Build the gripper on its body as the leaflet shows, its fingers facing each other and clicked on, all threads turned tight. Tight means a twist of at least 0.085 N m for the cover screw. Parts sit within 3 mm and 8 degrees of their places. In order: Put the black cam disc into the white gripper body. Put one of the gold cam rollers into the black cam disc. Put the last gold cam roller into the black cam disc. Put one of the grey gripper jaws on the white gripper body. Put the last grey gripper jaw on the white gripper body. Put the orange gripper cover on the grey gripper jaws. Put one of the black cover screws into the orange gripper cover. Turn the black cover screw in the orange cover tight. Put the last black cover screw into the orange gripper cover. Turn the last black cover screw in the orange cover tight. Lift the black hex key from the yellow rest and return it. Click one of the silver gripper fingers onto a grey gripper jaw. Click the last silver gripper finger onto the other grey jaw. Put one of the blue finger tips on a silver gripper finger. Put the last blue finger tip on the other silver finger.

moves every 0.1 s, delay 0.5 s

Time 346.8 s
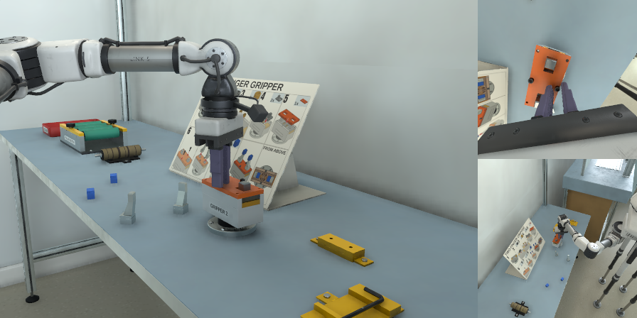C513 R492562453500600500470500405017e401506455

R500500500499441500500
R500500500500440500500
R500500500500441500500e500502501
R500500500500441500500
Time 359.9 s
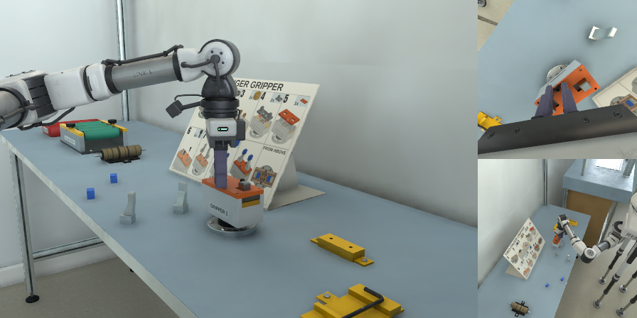C513 R492563453500600500488500599017e403522458

R500501500500441500500
R500499500500441500500e498489498
R500499500500441500500
R499500500500441500500e498488498
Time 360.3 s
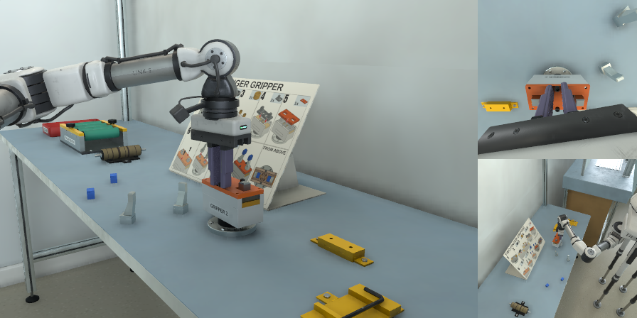C513 R493563453500600500425500566017e403519458

R500500500500441500500
R500500500500441500500e499488498
R500500500500441500500
R500500501500441500500e499487497
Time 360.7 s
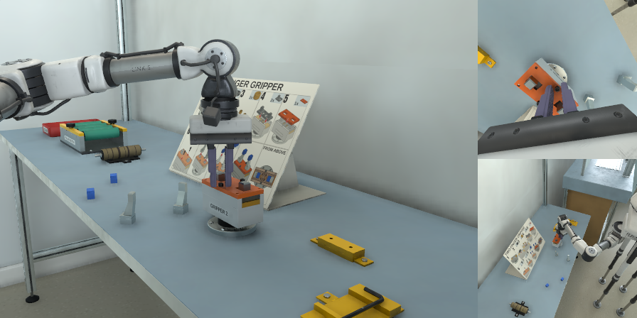C513 R493563453500600500402500479017e402516457

R500500500499442500500
R500500500500446500500e499487497
R500500500500454500500
R500500500500471500500
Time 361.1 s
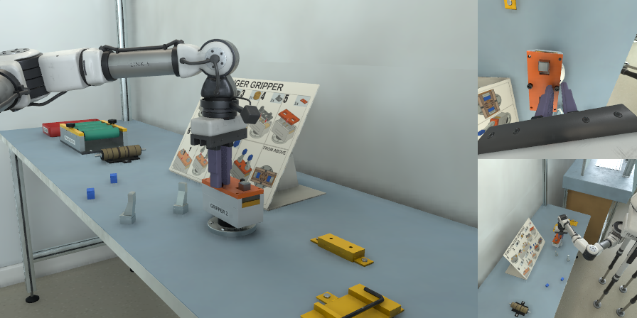C513 R492563452500600500450500413017e401511456

hold
hold
R500500500500500500484
hold
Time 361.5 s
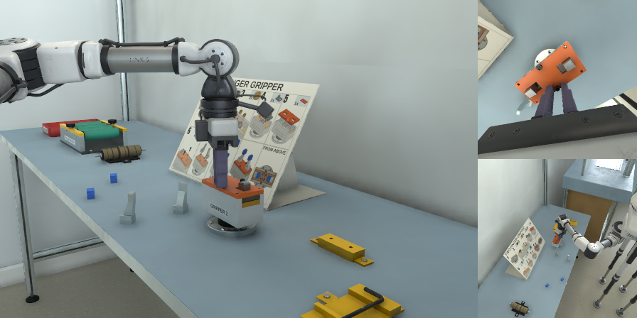C513 R492563453500600500519500402017e401507455

hold
hold
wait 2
R500500500500503500500
R500500500500518500500e500501500
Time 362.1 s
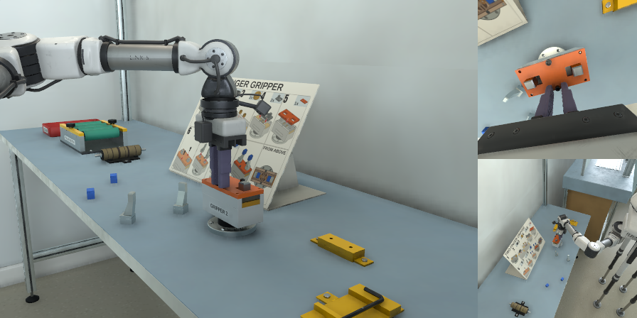C513 R492563453500600500552500415017e401505455

R500500500500534500500
R500500500500548500500
R500500500500555500500e500512503
R500500500500558500500
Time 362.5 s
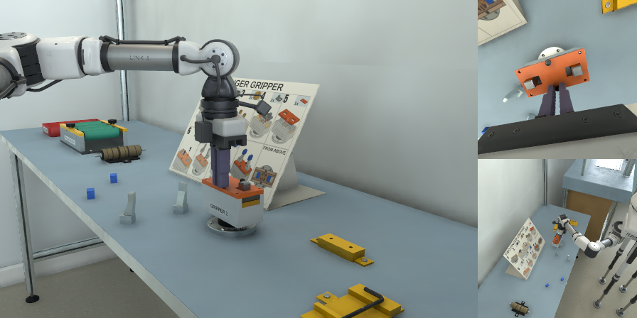C513 R493563452500600500552500414009e401505455

R500500500500559500500e501510502
R500500500500559500500
R500500500500559500500e501510502
R500500500500559500500
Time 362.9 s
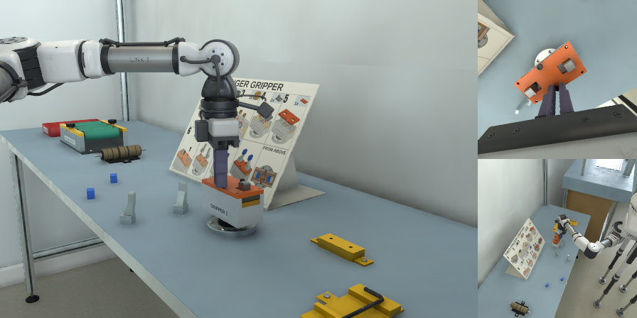C513 R493563453500600500512500401009e401508456

R500500499500559500500e501507501
R500500499500559500500
R500500499500559500500e501508501
R499500499500559500500
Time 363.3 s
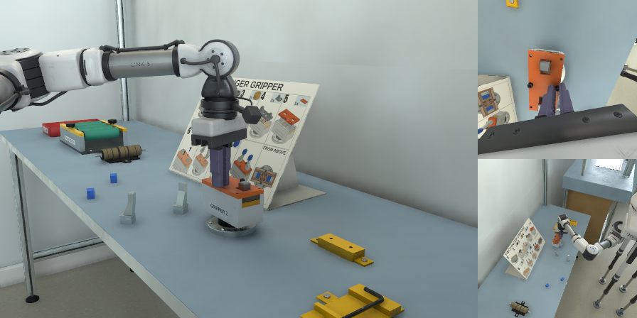C513 R493563453500600500435500424009e402513457

R499500499500559500500e501508501
R499500499500559500500
R499500500500559500500e501504500
R500500500500553500500
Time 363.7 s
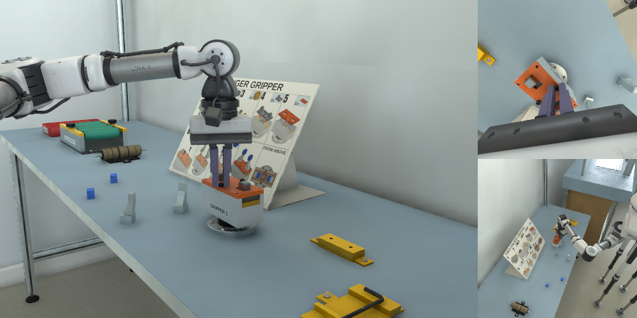C513 R493563453500600500400500497009e402516457

R500500500500545501510
R500500500500527500508
R500500500500511500500
hold
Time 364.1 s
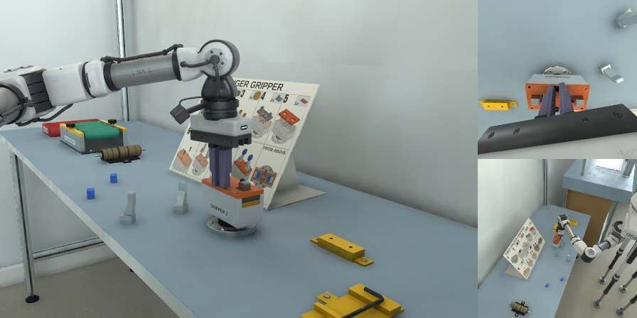C513 R493563453500600500430500572009e403520458

hold
hold
hold
hold
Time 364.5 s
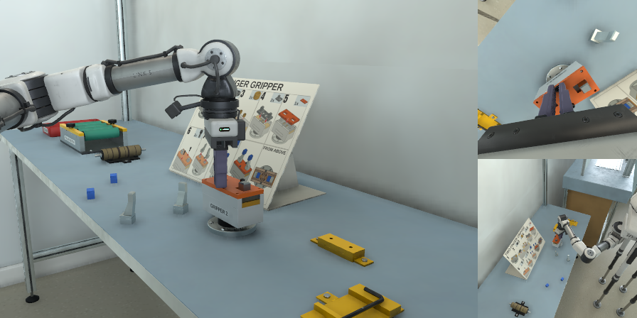C513 R492563453500600500484500599009e403522458

hold
R502492497
R506484492501499499500e504489500
R515482482504497496500e509487500
R523486472508496492500e515486499
R531491463510495487500e517491499
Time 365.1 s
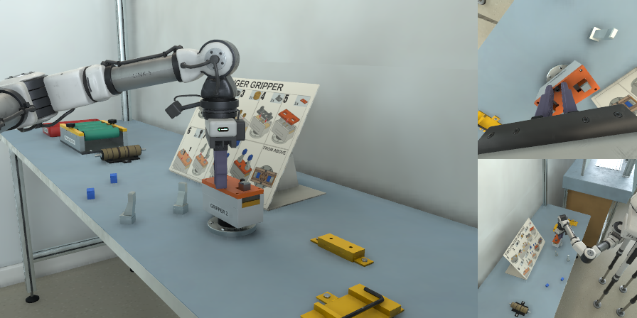C513 R492563453500600500486500599017e403522458

R535493458510494483500e519494499
R536496455505493483500e522501500
R536499454501492485500e529502499
R535502453497492489500e536502497
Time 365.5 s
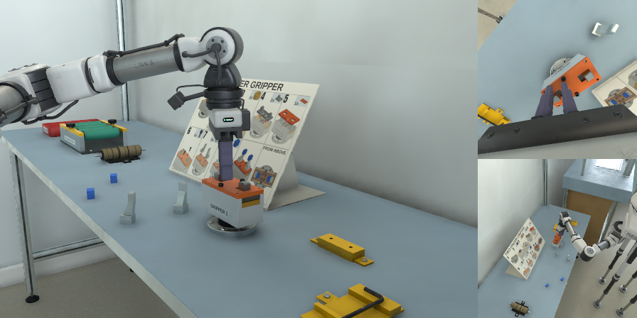C513 R496557448504600504483497599017e405519458

R534504453494492493500e543503494
R533506453493492496500e545503492
R532508453493492497500e546502489
R531510453494492499500e550501484
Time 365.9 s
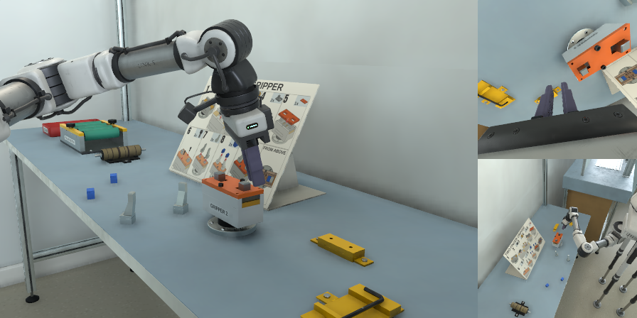C513 R509555433522596516475490596017e413516458

R530512454495491504500e553499480
R528515456501491514500
R524519459506490523500
R520522462511490528500e576480439
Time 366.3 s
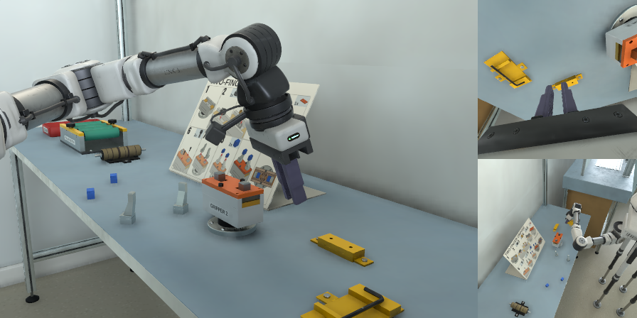C513 R523556414531594513463499593017e430517456

R516524468514491528500e566476432
R512522478512493520500e547482443
R508520486508496512500e528495462
R504516494504498505500
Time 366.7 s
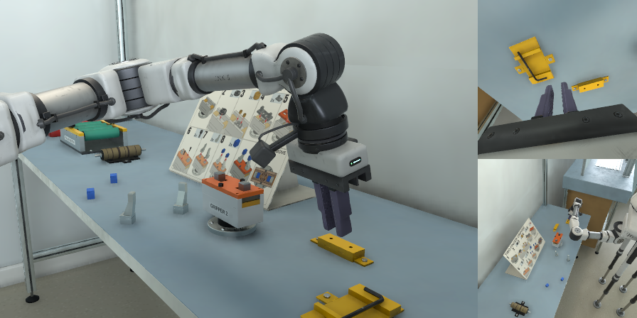C513 R537562393518598513450497587017e454516447

R501510497501499502500
R500505500
hold
hold
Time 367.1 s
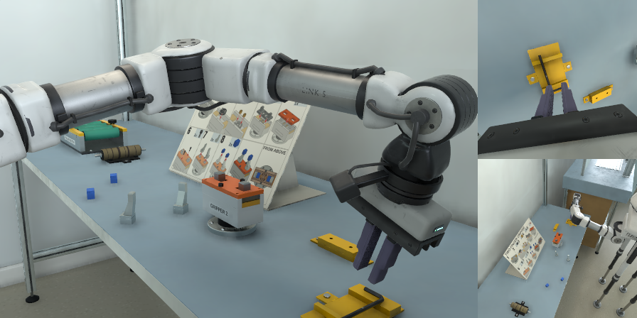C513 R543571382484595528446468578017e481508423

hold
R501506498500500500497
R501512497
R500515498
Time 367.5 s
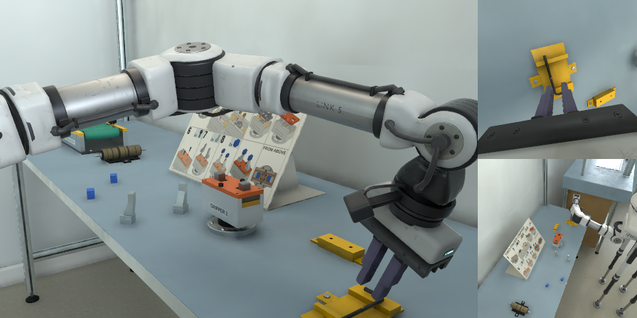C513 R543575381478593531446462576017e485510418

R500514500
R499512501
R499509502
R499504502
hold
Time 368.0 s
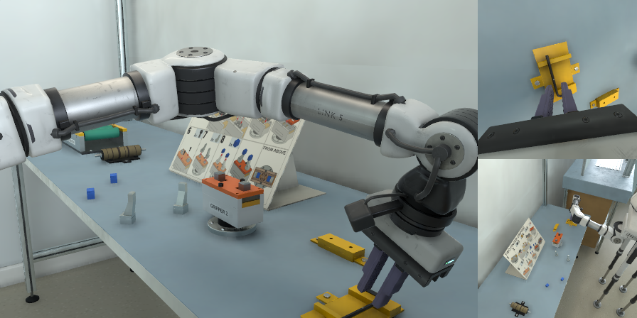C513 R544578380478593531446462576017e485511418

hold
R500501500500500500486
hold
hold
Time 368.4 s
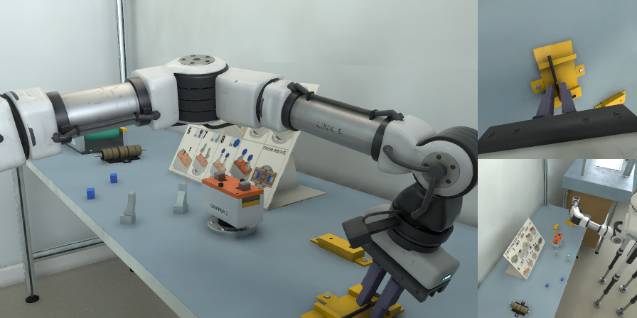C513 R543583380478593530446463576014e486514418

hold
hold
hold
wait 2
R499491501
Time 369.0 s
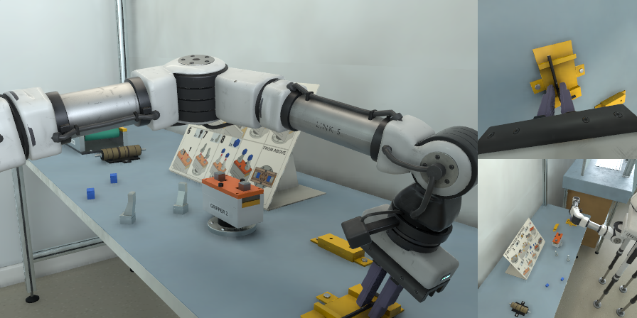C513 R543583381478593530446463576005e485514419

R498481502500499499500e495486503
R495468509500497495500e487478512
R491462517499495491500e477476523
R485462527496493486500e461475538
R481466534493491481500e446478548
R479472540491490477500e432485554
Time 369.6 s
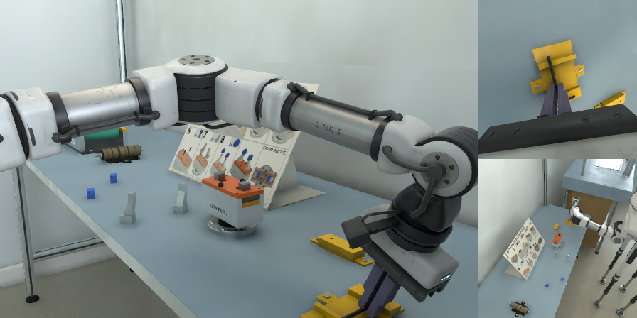C513 R543582381478593530446462576005e485514419

R478476542488490473500e421497554
R478481543486489471500e411509551
R478483543484489470500
R478485544483490470500
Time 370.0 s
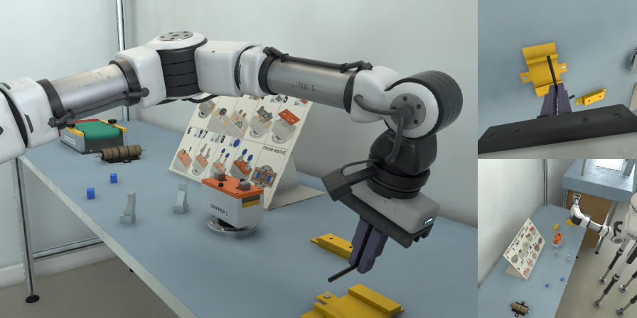C513 R540568387488595528438471573005e476505428

R478486544482490470500
R476487545480491470500e404565509
R475488546479492471500e408572495
R474490547480493474500e421574483
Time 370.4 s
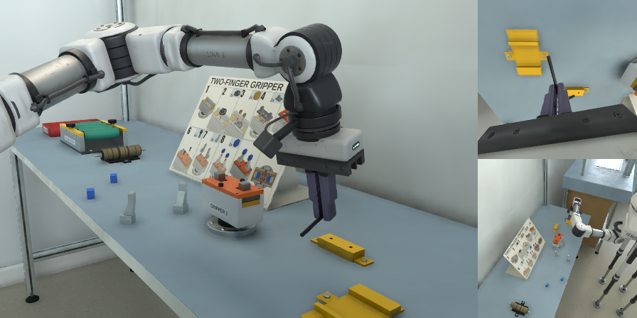C513 R531558403522597513424508564005e444502449

R473493547481494477500e437570474
R473498547483495482500
R473502545486496486500
R478506536490497492500
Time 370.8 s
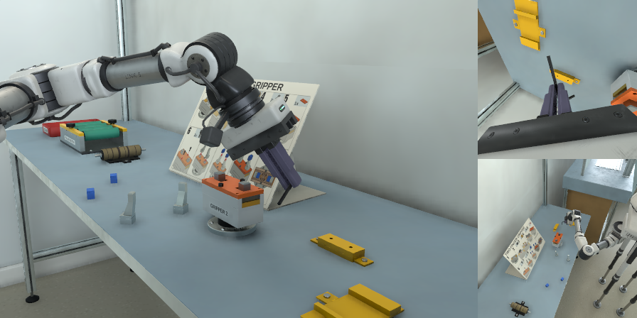C513 R521551421560580496429555545005e404522458

R484509526493498496500e487522485
R491510515496499499500e493509492
R496508507
R499505502
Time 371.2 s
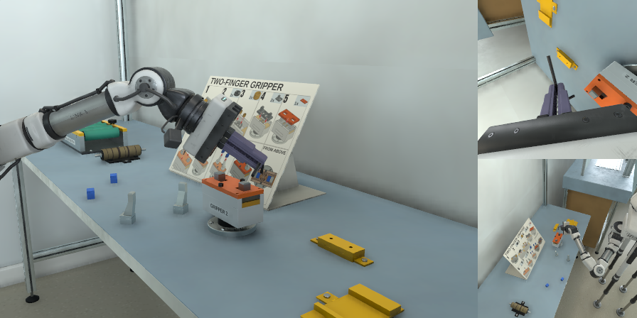C513 R510548440583553485450584521005e377551448

R500502501500499500500
hold
R500500500500500500500
hold
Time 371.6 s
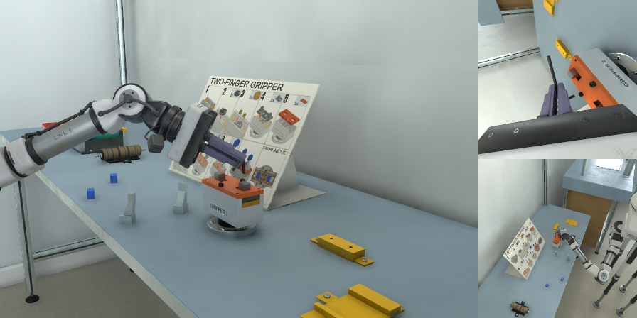C513 R503550451588544482457590510005e371562441

hold
R500502500499500499500
R500504499499499499500
R500505499499499499500
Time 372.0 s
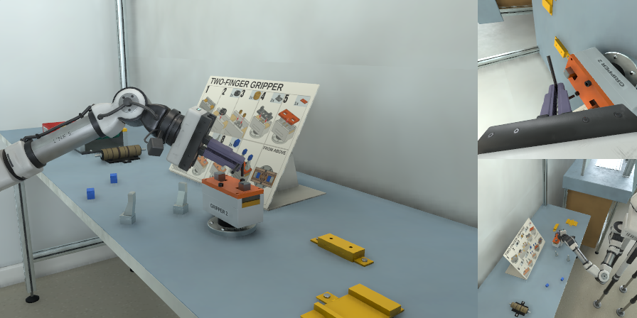C513 R503552452588544482457590509005e370563440

R500504500
R500503500
R500503500500501500500
R500502500500503500500
R499501500500506500500
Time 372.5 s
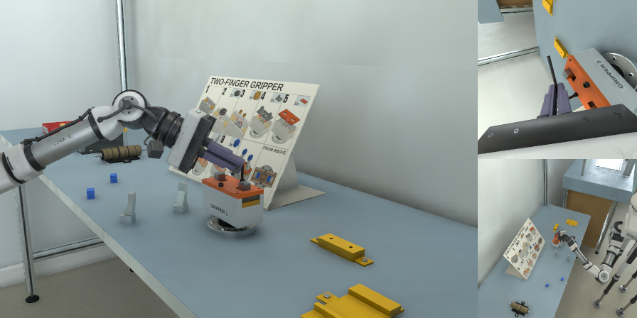C513 R503553452589543482458590508005e370564440

R498501500500509501500
R498501500500510501500
R498501500500510500500
R498501500499510500500e508499505
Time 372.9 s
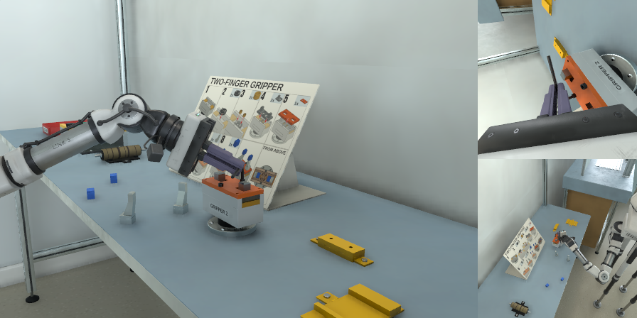C513 R503554452589542482459591508005e370565439

R498501501500510500500
R498501501500510501500
R498501501500510501500
R498501501500510500500
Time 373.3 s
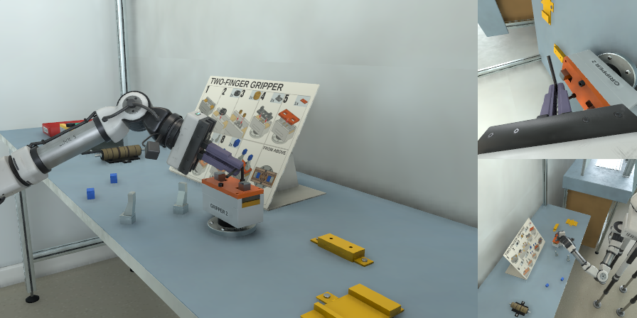C513 R502554452586543471459590513005e373566440

R498501501500510500500
R498501502500510500500e510494506
R498501502501510500500
R498501502501510500500
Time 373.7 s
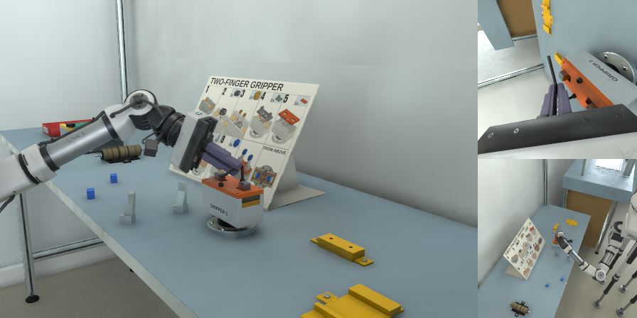C513 R501554452581542459462591518005e376566442

R498500502501509500500
R499500502500507500500
R499500501500504499500
hold
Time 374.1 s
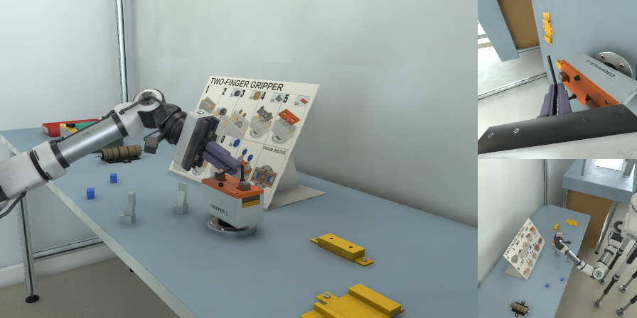C513 R500554453574542448465591523005e381565445

hold
R500500501501498500500
R501500501501495500500
R501497500501494500500
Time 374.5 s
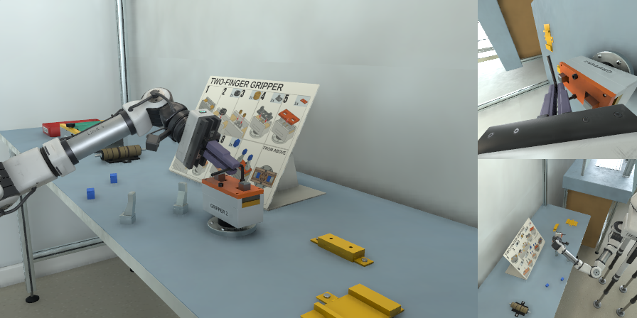C513 R499554453568542440467591526005e385563447

R501494500500494500500e492497499
R500489499500495500500e492494500
R497488497499495501500e490495499
R492489492499491501500e481499493
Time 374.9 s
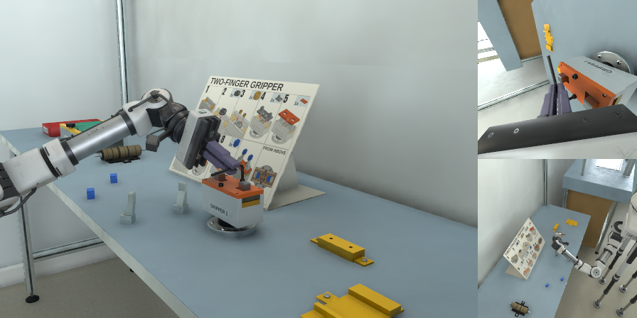C513 R499555453569542441467591526005e385563447

R487493488500486500500e470505485
R484498485500483499500e465509479
R485502485499484498500e467511477
R489505489498489499500e476510481
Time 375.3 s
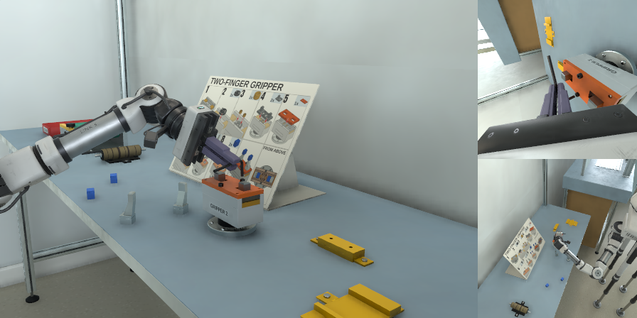C513 R499552453573543447465590524005e382562446

R493507493498493500500
R497506497
hold
hold
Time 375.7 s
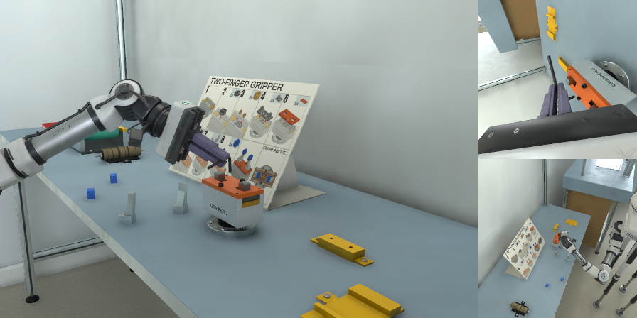C513 R494549448583542463461591516005e371564441

hold
R500503499501499502500
R501505499501498503500
R501505499501498503500
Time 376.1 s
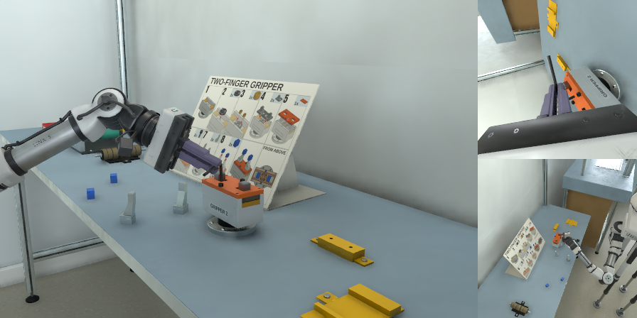C513 R492552445586541469460591510005e364567434

R500504500
R500504500
R500504500
R499503500500503500500
R498501500500507500500
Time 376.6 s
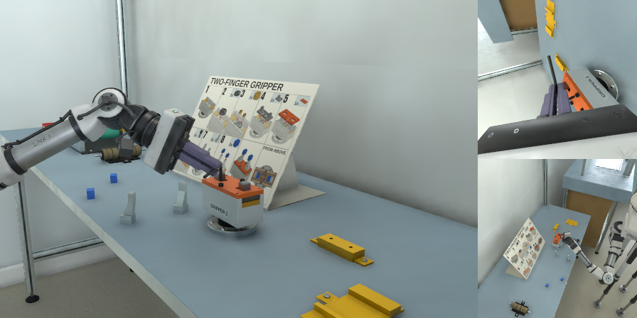C513 R492553445585543471458590510005e364566435

R498501501499509501500
R498501500499509501500
R498501500500509500500e508497506
R498501500500510500500
